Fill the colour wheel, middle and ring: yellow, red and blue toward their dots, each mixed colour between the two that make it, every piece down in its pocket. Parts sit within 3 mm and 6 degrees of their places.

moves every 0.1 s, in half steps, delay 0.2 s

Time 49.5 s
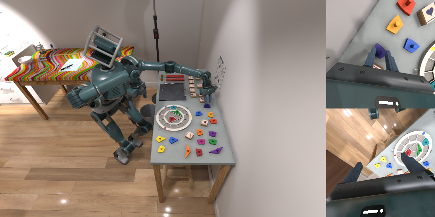C544 R455673442500600500553500585110e390632407 L578733499514594469408500460028e506681554

L500526500
L500514500
L500504500
hold
L500500500500498500478
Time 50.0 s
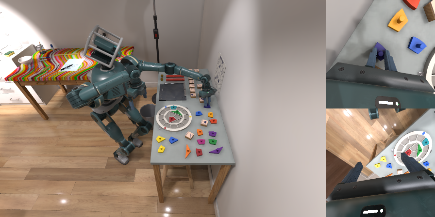C544 R455673442500600500553500585110e390632407 L578738500514594469408500461022e505683554

hold
L500500500500500500500
hold
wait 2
L500482500
L498462500500502500500
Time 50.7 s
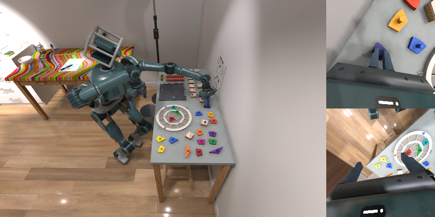C544 R455673442500600500553500585110e390632407 L578738500514594469408500460012e505683554

L482446499500512500500
L463442495498522500500
L440458490498536500500
L421480485498548500500
L413494484496554501500e499498551
